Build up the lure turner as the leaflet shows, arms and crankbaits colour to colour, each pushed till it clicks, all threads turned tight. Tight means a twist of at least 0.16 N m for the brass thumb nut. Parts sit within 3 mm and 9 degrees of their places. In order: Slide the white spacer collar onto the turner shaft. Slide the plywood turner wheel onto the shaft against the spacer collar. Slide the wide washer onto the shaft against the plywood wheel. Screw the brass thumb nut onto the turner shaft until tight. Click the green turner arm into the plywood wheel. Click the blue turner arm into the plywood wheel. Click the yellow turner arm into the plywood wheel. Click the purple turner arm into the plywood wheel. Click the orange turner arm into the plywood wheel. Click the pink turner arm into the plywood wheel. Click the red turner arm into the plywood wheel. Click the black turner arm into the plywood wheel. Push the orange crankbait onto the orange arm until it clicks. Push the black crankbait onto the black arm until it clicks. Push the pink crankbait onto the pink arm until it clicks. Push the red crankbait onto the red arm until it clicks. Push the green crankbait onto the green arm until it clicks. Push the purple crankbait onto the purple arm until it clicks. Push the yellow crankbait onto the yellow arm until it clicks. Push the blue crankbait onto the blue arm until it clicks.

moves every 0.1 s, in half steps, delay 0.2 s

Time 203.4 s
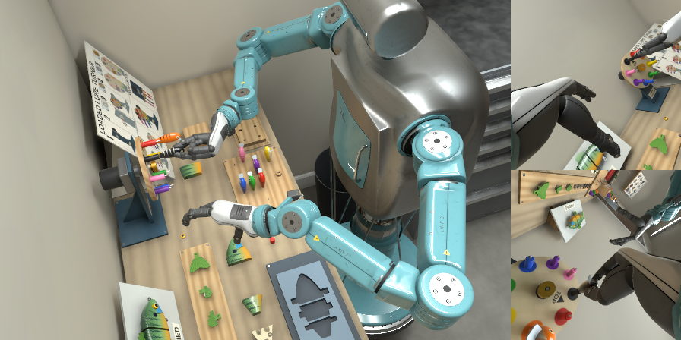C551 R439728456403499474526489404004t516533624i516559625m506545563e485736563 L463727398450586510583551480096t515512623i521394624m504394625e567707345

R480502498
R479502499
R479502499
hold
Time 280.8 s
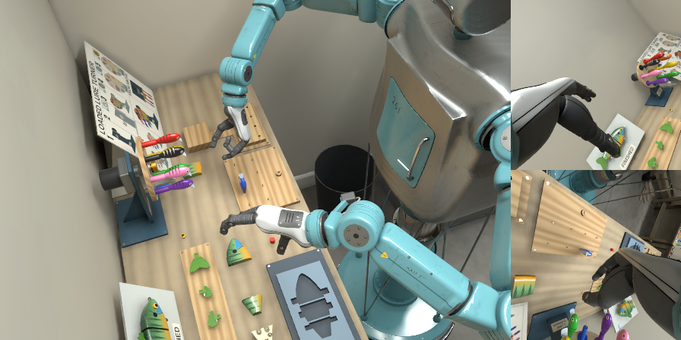C551 R461753475434572476573552455017t516524624i515569626m507543574e508683552 L487703377450586510584551481096t515512623i521394624m504394625e591697331

R514508476536464471500
R514510476531464472500
R514512479530466473500
R515516480528466475500
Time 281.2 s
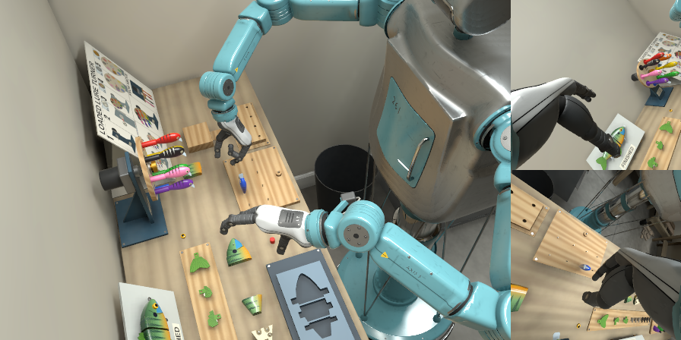C551 R465756470456588482590542489017t516524624i515569626m507543574e501682534 L487703377450586510584551481096t515512623i521394624m504394625e591697331

R516518485525470477500
R517522489521474478500
R518528493516478482500
R517532496513480487500
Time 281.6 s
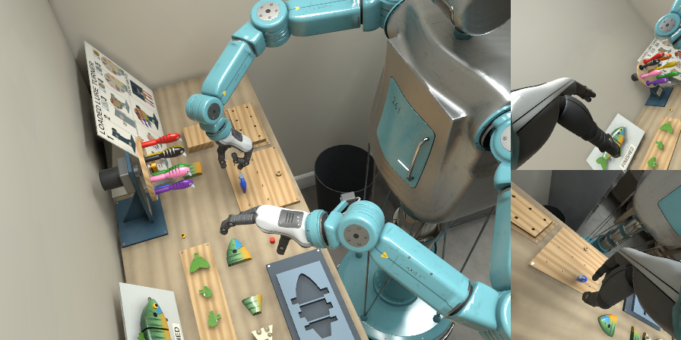C551 R469760467476597491595525516017t516524624i515569626m507543574e499686516 L487703377450586510584551481096t515512623i521394624m504394625e591697331

R516532500508486491500
R514528504505492493500
R508516504503496497500
R504508502502498499500
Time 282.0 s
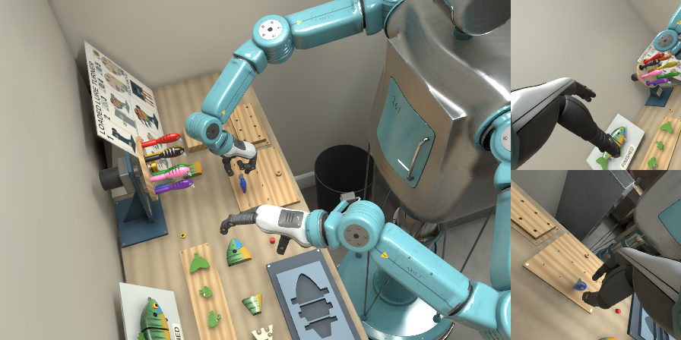C551 R473766467485599495595516527017t516524624i515569626m507543574e500690508 L487703377450586510584551481096t515512623i521394624m504394625e591697331

hold
hold
hold
R500514500500498500500
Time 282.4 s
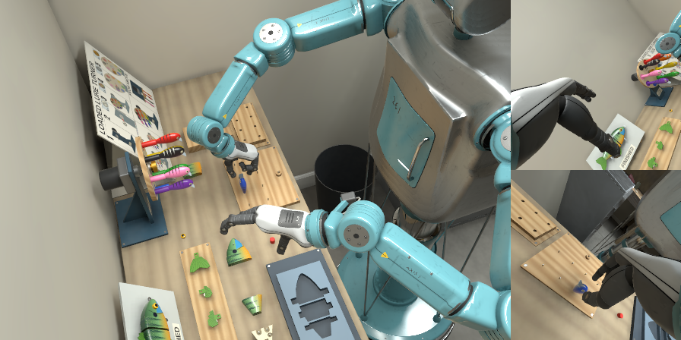C551 R473767467486599496595515529017t516524624i515569626m507543574e500691508 L487703377450586510584551481096t515512623i521394624m504394625e591697331

R500530500
R500540500502498499500
R500540500
R500532500500498500500
R500524500
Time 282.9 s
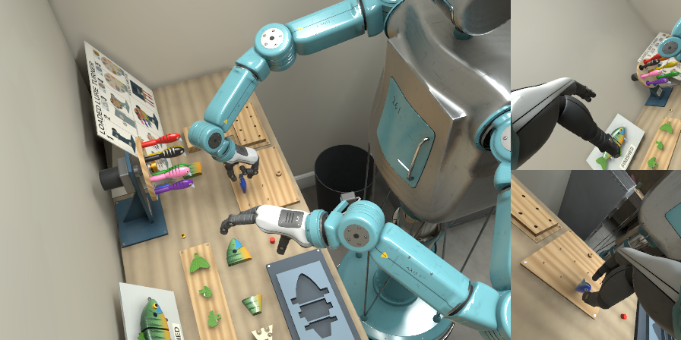C551 R473773467486599496594514530017t516524624i515569626m507543574e502695504 L487703377450586510584551481096t515512623i521394624m504394625e591697331

R500512500
hold
hold
Rt499502500i500496500
